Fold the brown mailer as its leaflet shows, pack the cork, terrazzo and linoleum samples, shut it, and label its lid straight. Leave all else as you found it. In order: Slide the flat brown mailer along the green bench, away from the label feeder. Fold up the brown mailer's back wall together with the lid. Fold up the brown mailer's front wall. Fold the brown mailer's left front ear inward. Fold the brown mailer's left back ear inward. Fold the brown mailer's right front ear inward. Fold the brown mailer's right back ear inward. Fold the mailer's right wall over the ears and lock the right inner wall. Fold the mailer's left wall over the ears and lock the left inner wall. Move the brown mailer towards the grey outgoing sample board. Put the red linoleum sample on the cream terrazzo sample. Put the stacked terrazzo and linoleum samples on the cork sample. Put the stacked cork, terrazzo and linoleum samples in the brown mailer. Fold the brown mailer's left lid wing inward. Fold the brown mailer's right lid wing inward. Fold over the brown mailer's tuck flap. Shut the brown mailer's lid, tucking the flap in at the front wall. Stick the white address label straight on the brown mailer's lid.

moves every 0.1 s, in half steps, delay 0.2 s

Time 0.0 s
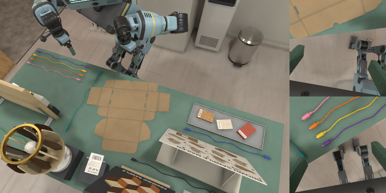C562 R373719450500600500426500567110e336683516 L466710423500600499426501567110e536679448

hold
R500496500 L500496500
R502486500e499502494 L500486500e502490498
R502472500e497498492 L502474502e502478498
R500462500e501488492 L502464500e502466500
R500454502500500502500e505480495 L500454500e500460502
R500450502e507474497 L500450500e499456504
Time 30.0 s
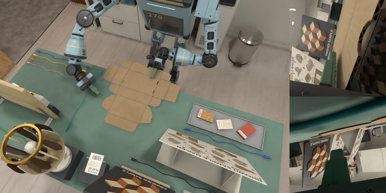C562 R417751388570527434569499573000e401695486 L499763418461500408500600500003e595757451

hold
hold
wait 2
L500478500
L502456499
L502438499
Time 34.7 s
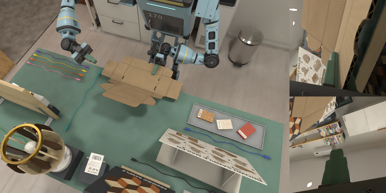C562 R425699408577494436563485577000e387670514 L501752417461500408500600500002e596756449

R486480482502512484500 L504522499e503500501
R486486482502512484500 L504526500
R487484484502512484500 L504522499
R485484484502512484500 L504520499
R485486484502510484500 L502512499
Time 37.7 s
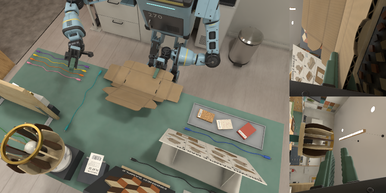C562 R400687389513472405539413530012e386682515 L503761417461500408500600500002e599756450

R488506496505506481500
R490506496505506481500
R490508496506504483500
R490510497506504483500
R490510497506506483500
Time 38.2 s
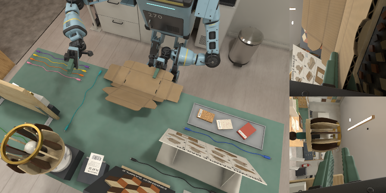C562 R397689388503476403525406524015e386682515 L503761417461500408500600500002e599756450

R490510497506506483500
R490510497505504481500
R492510497505504481503
R493510499506504483500
R493510499504504483500
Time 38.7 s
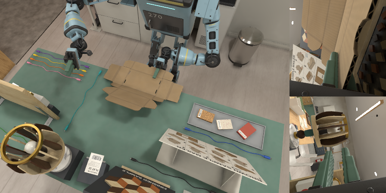C562 R394692387495482402508402518017e386683515 L503761417461500408500600500002e599756450

R493512499503506481500
R494512500505506481500e501490493
R496512500506504483500
R496512500506504483500
R496514500505504481500
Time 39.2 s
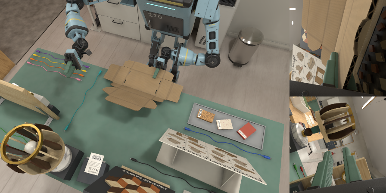C562 R392695386488488401492401513018e386682514 L503761417461500408500600500002e599756450

R496512500506504483500
R498508501504502490500
hold
R500500500
hold
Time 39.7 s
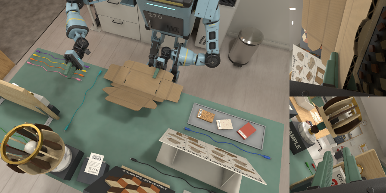C562 R391698386484494401479403509018e386681514 L503761417461500408500600500002e599756450

R500500500499500498503
R500506500501502493500
R498512501505504485500
R498514501506504483500
R498514501506504483500
R498516501505506481500
R501516502505506481500
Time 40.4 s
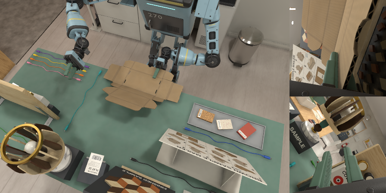C562 R391700386482499402470405507021e386680514 L503761417461500408500600500002e599756450

R503516501506504483500
R501516502506504483503
R501518504508504482500
R501518504507504480500e502488495
R503516503506504483500
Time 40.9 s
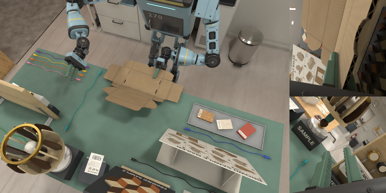C562 R391704387478507403454411504022e386680513 L503761417461500408500600500002e599756450

R503516503506506483500
R504518505506506483500
R504516505506504483500
R506518504508504482500
R509518505508504482500
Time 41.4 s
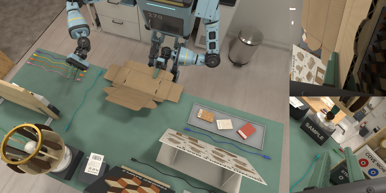C562 R392709388476517405440420501024e387677512 L503761417461500408500600500002e599756450

R509518505508504482500
R509520505508506482503
R509520505509506484500
R509518507509504484500
R509516507508504482500
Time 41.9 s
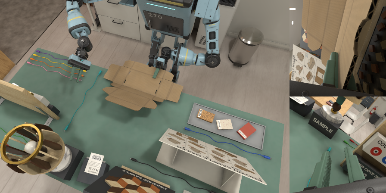C562 R394714389476528407427432499024e387676511 L503761417461500408500600500002e599756450

R512518508508504482500
R514520507509504484500
R512520508509504484500e504484494
R513520510509504484500e504484494
R514518509509504484503e501494497
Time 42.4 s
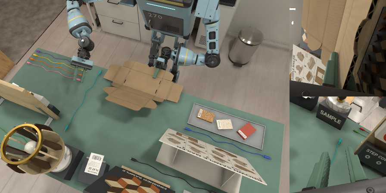C562 R397719391478539411416445497027e387675511 L503761417461500408500600500002e599756450

R517520510510504483500e502496495
R517516510510504483500
R517516510510504483500
R517522510510504483500
R518518512511504485500
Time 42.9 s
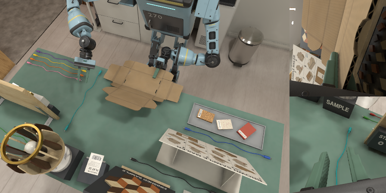C562 R401724394481550415409459496030e388672510 L503761417461500408500600500002e599756450

R520518513511504485500
R522516513511504485500
R520516513511502485503
R521516515510502483500
R524516516510502483500
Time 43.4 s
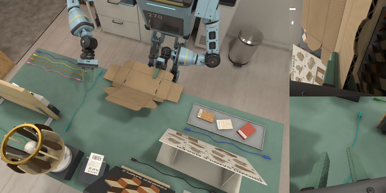C562 R406730397487561422403474496030e389670509 L503761417461500408500600500002e599756450

R523516514511502485500
R525514514513502484500e499506498
R526514516513502484500
R525514520514502486500
R527510519514502486500
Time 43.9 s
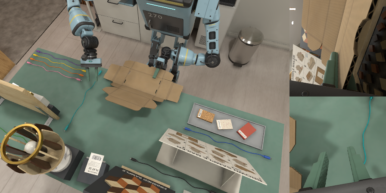C562 R413734401496570429401490496033e389670508 L503761417461500408500600500002e599756450

R529512519514500486503
R529510519513500484500
R528510521513500484500
R528510521514500486500
R530510520514500486500
